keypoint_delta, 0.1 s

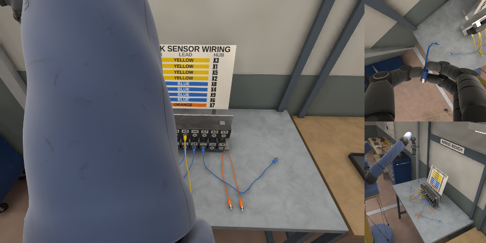R -515 282 712, -13 98 15, 77 20 -61, 5, tips 0 -16 157, 15 11 159, -15 13 160. Base. Camera 853, 0 70 72, 100 0 0

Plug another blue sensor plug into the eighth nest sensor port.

R500500501504502496496500502t500513492i500489494m500488494 B500500500
